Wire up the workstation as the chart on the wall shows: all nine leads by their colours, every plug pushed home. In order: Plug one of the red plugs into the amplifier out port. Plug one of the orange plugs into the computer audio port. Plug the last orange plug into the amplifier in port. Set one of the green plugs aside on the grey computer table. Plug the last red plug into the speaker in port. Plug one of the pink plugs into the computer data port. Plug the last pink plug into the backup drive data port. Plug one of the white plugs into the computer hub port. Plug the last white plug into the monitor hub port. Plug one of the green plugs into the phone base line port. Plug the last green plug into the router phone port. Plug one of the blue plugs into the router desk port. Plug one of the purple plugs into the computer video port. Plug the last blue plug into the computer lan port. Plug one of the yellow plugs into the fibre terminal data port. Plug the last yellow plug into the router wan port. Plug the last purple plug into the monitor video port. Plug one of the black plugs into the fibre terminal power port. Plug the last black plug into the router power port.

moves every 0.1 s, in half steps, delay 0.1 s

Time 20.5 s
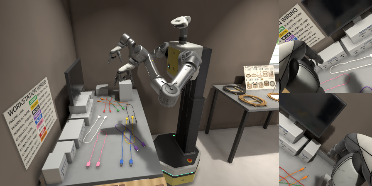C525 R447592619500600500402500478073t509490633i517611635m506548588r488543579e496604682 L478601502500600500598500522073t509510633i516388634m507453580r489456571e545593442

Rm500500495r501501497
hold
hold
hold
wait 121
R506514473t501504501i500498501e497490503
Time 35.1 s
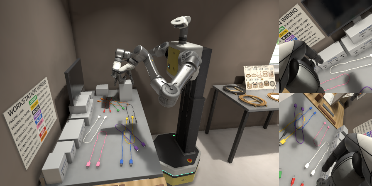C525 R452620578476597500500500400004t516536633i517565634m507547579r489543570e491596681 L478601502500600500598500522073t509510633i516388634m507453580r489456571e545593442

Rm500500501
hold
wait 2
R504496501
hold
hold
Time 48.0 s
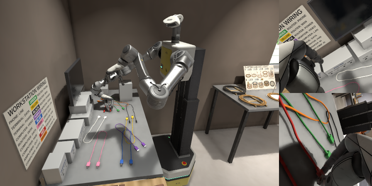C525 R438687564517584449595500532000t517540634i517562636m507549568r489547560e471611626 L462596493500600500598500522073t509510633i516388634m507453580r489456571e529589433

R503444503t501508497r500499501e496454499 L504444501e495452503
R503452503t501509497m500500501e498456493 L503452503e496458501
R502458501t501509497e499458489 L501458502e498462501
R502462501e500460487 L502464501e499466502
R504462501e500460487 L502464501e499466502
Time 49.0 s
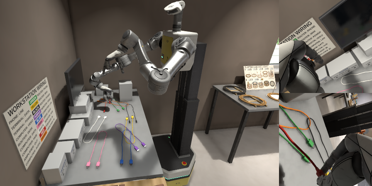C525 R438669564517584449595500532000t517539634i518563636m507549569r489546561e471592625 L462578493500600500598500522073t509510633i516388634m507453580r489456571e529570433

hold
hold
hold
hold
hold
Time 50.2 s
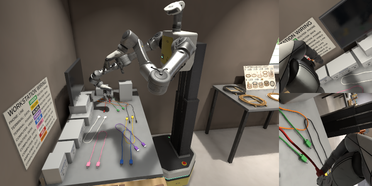C525 R438663564515584449595502531000t517539634i518563636m507549569r489546561e471591633 L462578493500600500598500522073t509510633i516388634m507453580r489456571e529570433

R489454495506530523500t502512496i501488496
R483466489508538528500t503513496i502487496r500500499
R477482485510540528500t502515495i502485495m500500499
R474490482511538526500t503516495i503483494
R472494481512536524500t503517494i503482493
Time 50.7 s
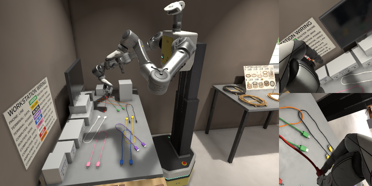C525 R432654561480588457597523502000t517540634i517563636m507549568r489546560e473591645 L462578493500600500598500522073t509510633i516388634m507453580r489456571e529570433

R474498484511532520500e496496493
R477500487510526516500
R484498491507516511500r500501500
R493498496503508505500
R500498500499502502500t503515495i502484494
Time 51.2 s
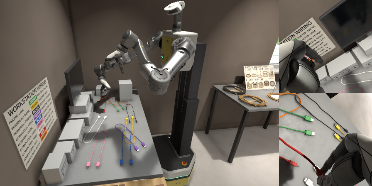C525 R425654558460587472591537483000t517540634i518562636m507549568r489546560e472590643 L462578493500600500598500522073t509510633i516388634m507453580r489456571e529570433

Rt502510497i501489496
Rt502508498i501491497
Rt502509498m500500501r500499501
hold
Rt502509497
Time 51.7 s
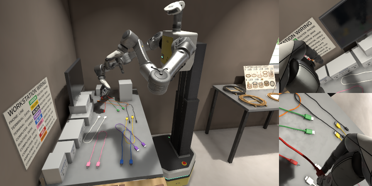C525 R425654558459587472591537482000t517539635i517563636m507549568r489547560e472590644 L462578493500600500598500522073t509510633i516388634m507453580r489456571e529570433

hold
Re502506492
Re516532482
Re532556470
Rt503510497i502490497e539566460
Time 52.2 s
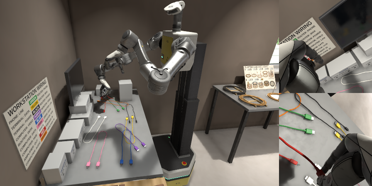C525 R425654558459587472591537482000t517539634i517563636m507549569r489546561e476597641 L462578493500600500598500522073t509510633i516388634m507453580r489456571e529570433

Rt503512497i502488497e540562451
Rt503513496i502486496m500500499e541556446
Rt503514496i502484495r500500499e541550439
Rt503516494i503482493e530536448
Rt503517494i503481493r500501499
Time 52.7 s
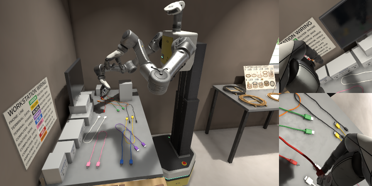C525 R425654558460587471591537482000t517540635i517563637m507549568r489546561e487611629 L462578493500600500598500522073t509510633i516388634m507453580r489456571e529570433

Rt503518494i503482493
Rt503514496i502486495
Rt503509497i502490497
Ri501491497
Rt503509497m500500501r500499501
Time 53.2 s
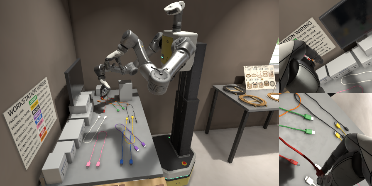C525 R425654558459587472591537482000t517540635i517562636m507549568r489547560e487612628 L462578493500600500598500522073t509510633i516388634m507453580r489456571e529570433

Rt503509497
Rt503509498r500499501
hold
hold
hold
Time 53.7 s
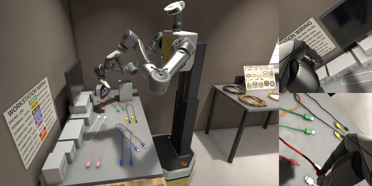C525 R425654558459587472591537482000t517539635i517563636m507549569r489546561e487612628 L462578493500600500598500522073t509510633i516388634m507453580r489456571e529570433

hold
hold
hold
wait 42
B502501494
B505501482
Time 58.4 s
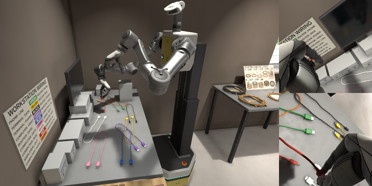C525 R425654558459587472591537482000t517539635i517563636m507549569r489546561e487612628 L462578493500600500598500522073t509510633i516388634m507453580r489456571e529570433

B509502468
B513503455
B517504444
B519504436
B520504430
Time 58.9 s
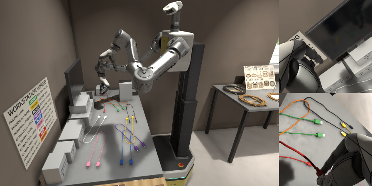C525 R419654578455587478588537470000t517539635i517563636m507549569r489546561e490612638 L447578508500600500600500508073t509510633i516388634m507453580r489456571e505570440

Rt503510497r500500501 B521504427
B521504427
B521503429
B519503434
B517503442
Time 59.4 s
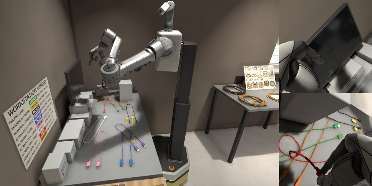C525 R416654623451587492575537445000t517540635i517563636m507549569r489546562e503612662 L422578548500600500598500479073t509510633i516388634m507453580r489456571e455570468

B513503454
B510503466
B506502479
hold
hold
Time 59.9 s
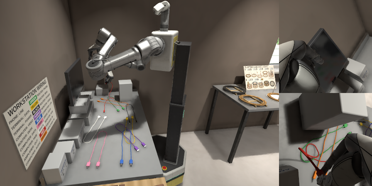C525 R419654643450587498567537436000t517540635i517563636m507549569r489546562e509612668 L415578568500600500594500466073t509510633i516388634m507453580r489456571e440570481

B500500500
hold
hold
hold
hold
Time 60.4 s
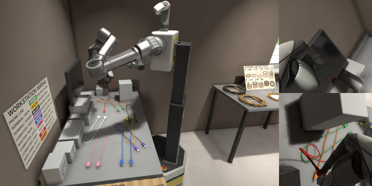C525 R419654643450587498567537436000t517540635i517563636m507549569r489546562e509612668 L415578568500600500594500466073t509510633i516388634m507453580r489456571e440570481

hold
hold
hold
hold
hold
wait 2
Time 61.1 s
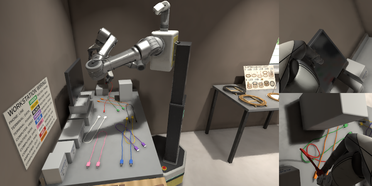C525 R419654643450587498567537436000t517540635i517563636m507549569r489546562e509612668 L415578568500600500594500466073t509510633i516388634m507453580r489456571e440570481

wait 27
R507498510501506504500 L499518525498508501500t501497501i500505502e493486506
R512498521500512506500 L494540552496518501500t501494501i500509502e488490518
R515500529501516510500 L488560574493528504500t502491501i500512501e489516541
R515500531501520512500 L486572589493536506500t502490500i500511500e492534552
R515500529503522512500 L486578596493544506500t502491499i500509499
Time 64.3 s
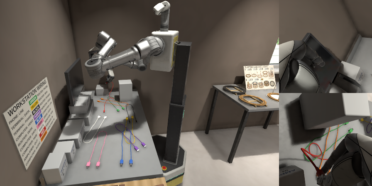C525 R420654647447584503560540431000t517540635i517563636m507549569r489546562e514614670 L413586577499600496589499455062t510504634i517398636m507453580r489456571e438570486

R515500525503522512500 L486582596492548509500t502491500i500509500
R513500523506520513500t503510497 L485580594493552510500t502491500i500509500
R513500523506520513500t503509497 L485578592495554512500t502490500i500510500
R512500521505522511500t503509497 L484578590498554513500t502489500i500511500
R512500521507522510500t503509497 L486578589498554513500t502490500i500511500
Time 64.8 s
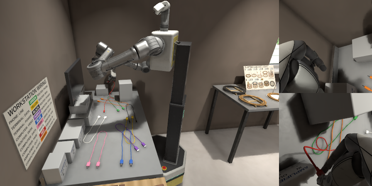C525 R423654655439578517540549423000t517540635i517563636m507549569r489546562e524620671 L408608603489599490560498420039t512488634i517413636m507453580r489456571e436578501

R511500524507520510500t503510497 L487578587498554513500t502491500i500511500
R513504525507520510500t502509497 L485580587498556513500t501493500i499505500
R515508529507520510500t502509497 L485582587500556515500t501493501i499505500
R516512533509518510500t503510497 L487584585502554514500t499500500i500505499
R516526535506512507500t502509497e524512495 L488588582504550513500t501485496i503520494m500499498r500500498
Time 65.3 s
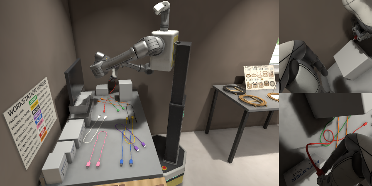C525 R426655664438569536518557420000t517540634i517563636m507549569r489546562e534625671 L402632629473596496508498400018t514474634i516427636m507454580r489456571e435582523

R514538534t502509497e519508501 L487588579506546513500t500498500i500501500m500499500r500501500
R512544526t502509497e513504502 L487584570505540511500t500499500i500498501r500500501
R509544516e508504498 L488576560505534509500t500488497i501508497m500500499r500500499
R506538507 L492560546504524507500t500500501i499496501m500501500r500499500
R504528501 L495546533504516505500
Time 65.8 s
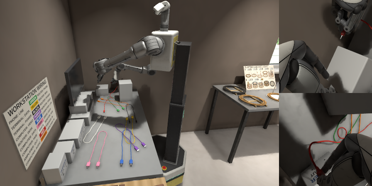C525 R429665671438568539514559420000t517540634i517563636m507549569r489546562e539626670 L398654648466594509473499404007t516467633i517436634m507453580r489457571e438582541

R504512499 L501544516m500500501r500500501
L503544503
R501498498 L503542497t500501500i500499500
L503532497
L503524497
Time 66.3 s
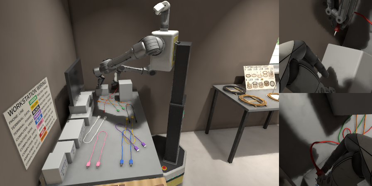C525 R429669671437568539514559420000t517540634i517563636m507549569r489546562e540627670 L397667653465593513466500406012t515469635i516429636m507453580r489456571e444586553

L503518497
hold
hold
L503506495
hold
